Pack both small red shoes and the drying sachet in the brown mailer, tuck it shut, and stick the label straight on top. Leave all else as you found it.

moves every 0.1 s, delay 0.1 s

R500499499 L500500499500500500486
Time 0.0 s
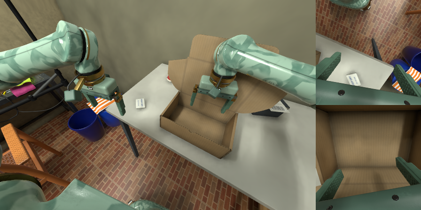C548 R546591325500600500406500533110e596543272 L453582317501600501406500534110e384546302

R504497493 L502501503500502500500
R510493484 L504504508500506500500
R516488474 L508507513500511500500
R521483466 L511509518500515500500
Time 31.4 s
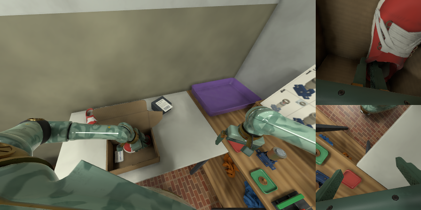C548 R580633301500600500406500533110e623565243 L479669321540591514468500595010e394588296

L500500500
hold
L500500500500500500514
hold
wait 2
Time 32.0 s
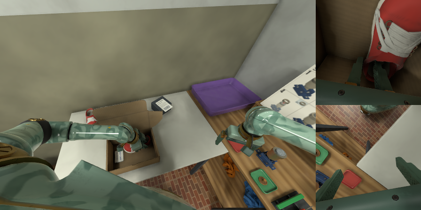C548 R580633301500600500406500533110e622565243 L479670321540591514468500595024e395588296

L499498500
L499487500
L498475499
L489469495499497501500
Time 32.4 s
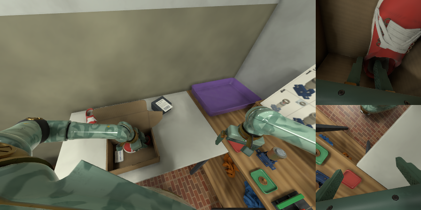C548 R580633301500600500406500533110e622565243 L479666321540591514468500595024e394587296

L477468490498492502500
L464474485498488503500
L454482482498486504516
L449487481498485505500
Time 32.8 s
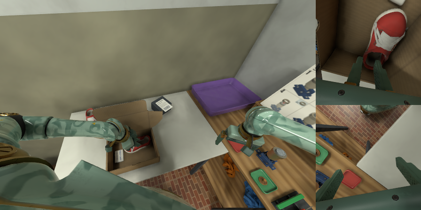C548 R580633301500600500406500533110e623565243 L465653316534593517453500588040e381574291

L448489482498484504500
L447490484499483504500
L446491485500483504500
L445493488501483503500
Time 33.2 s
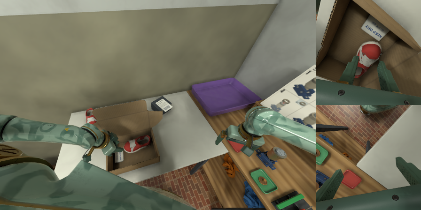C548 R580633301500600500406500533110e623565243 L442649309523594523433498574040e370556283

L445494491501483503500
L444495495501483503500
L444496499502482503500
L444498506503482503500
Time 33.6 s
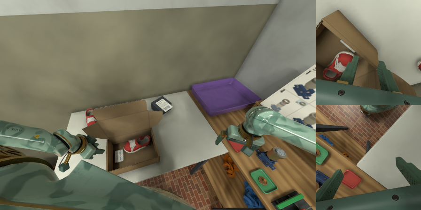C548 R580633301500600500406500533110e623565243 L418647307513594530416494554040e367538278

L445499512503482502500
L447501520503482502500
L451502527504482502500
L455503534505482501500
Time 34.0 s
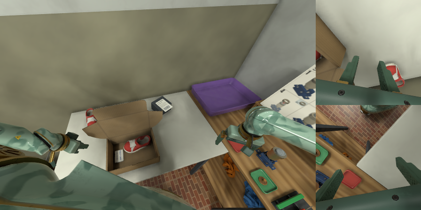C548 R580633301500600500406500533110e623565243 L398647313503593536406490533040e367531276

L460504539505482501500
L465504543505482501500
L469504546505483500500
L472504548505483499500
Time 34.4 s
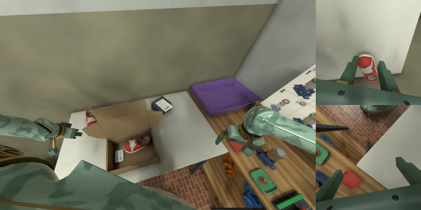C548 R580633301500600500406500533110e623565243 L379649333491590542401489503040e367536278

L476504550505482499500
L479503551505482499500
L481503552506482499500
L483503553506483498500
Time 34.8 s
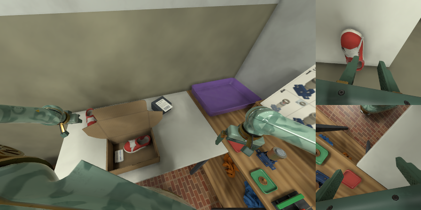C548 R580633301500600500406500533110e623565243 L369650355481587545404492475040e369549282

L485504553505483497500
L488508548505485497500e519538521
L491513540504487497500e523535522
L496518524503493499500e520528517
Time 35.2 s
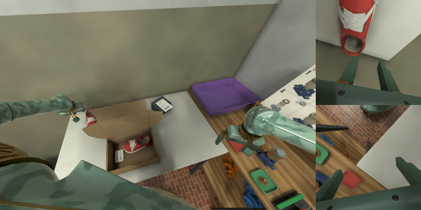C548 R580633301500600500406500533110e623565243 L363654375475585546412499453040e377565291

L500521508501498500500
L501514501
L501505499
hold
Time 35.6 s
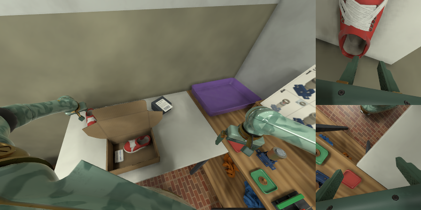C548 R580633301500600500406500533110e623565243 L363660377474585546413500451040e381570293

hold
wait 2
L501500500
hold
hold
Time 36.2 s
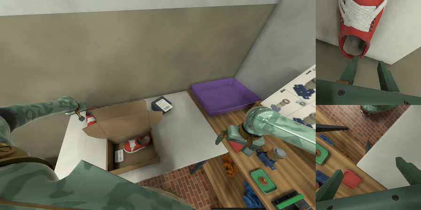C548 R580633301500600500406500533110e623565243 L363660377474585546412500452040e381571293

hold
L501500501500501500500
L501502502500502500500
L502504502500504500500
L502504503500504500500
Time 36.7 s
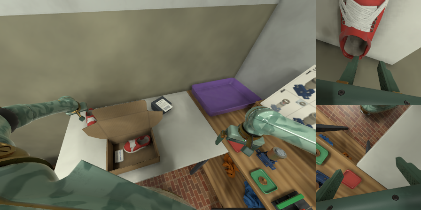C548 R580633301500600500406500533110e623565243 L363661378475585547411500453040e381571294

L502504503500504500500
L502504503501504500500
L502504502501504500500
L502504501500503500500
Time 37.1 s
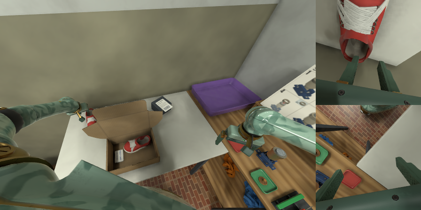C548 R580633301500600500406500533110e623565243 L364663379478585549409500459040e383573294

L501504501500502500500
L501504501
L500504500
L500505500
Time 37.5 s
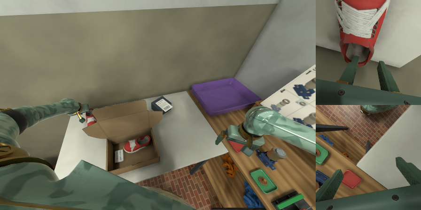C548 R580633301500600500406500533110e623565243 L365665380480585549408500461040e384575295

L500505500
L500505500
L500504500
L500505499
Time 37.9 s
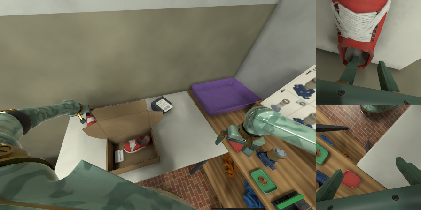C548 R580633301500600500406500533110e623565243 L365667380480585549408500462040e386577296

L500505499
L500505500
L500504500
L501505500
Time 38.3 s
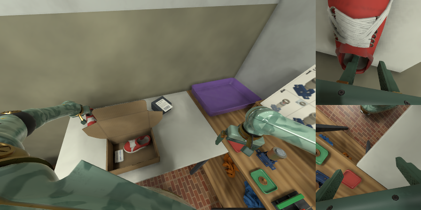C548 R580633301500600500406500533110e623565243 L365669380479585549408500461040e388579296

hold
L500501500
hold
hold
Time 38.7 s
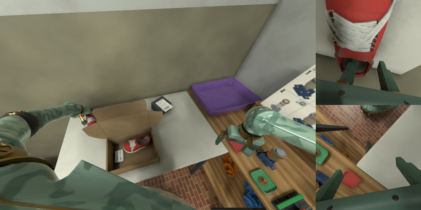C548 R580633301500600500406500533110e623565243 L365671380480585549408500461040e388580297

hold
L499500499500500500460
hold
L500499500
hold
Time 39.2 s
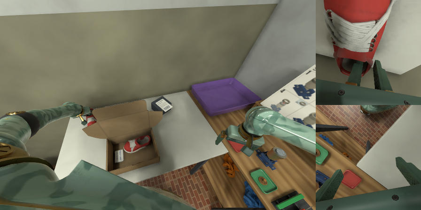C548 R580633301500600500406500533110e623565243 L365671379480585549408500461010e389580297

hold
hold
L501492500500501500500
L501479500499502500500
L504465501499504499500
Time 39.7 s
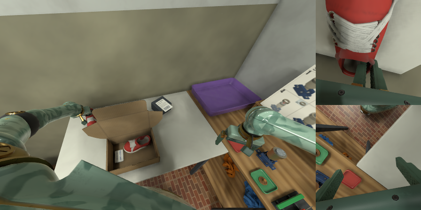C548 R580633301500600500406500533110e623565243 L365670380480585549408500462010e388579296

L509454504498508499500
L515448504497511498500
L520447502497513498500
L523448499497514498500
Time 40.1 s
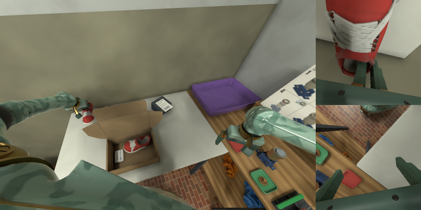C548 R580633301500600500406500533110e623565243 L369649381487586549403500474010e376562292

L526449498497515498500
L529450495497517497500
L531452493498517497500
L533453490498518497500
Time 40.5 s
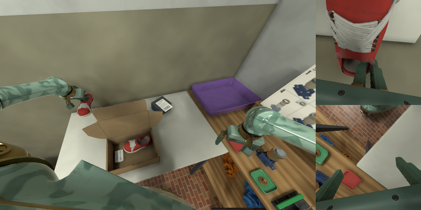C548 R580633301500600500406500533110e623565243 L380627380500588547400501497010e371550287

L535455488498518497500
L537457486498519497500
L539459484499519497500
L541461482499519497500
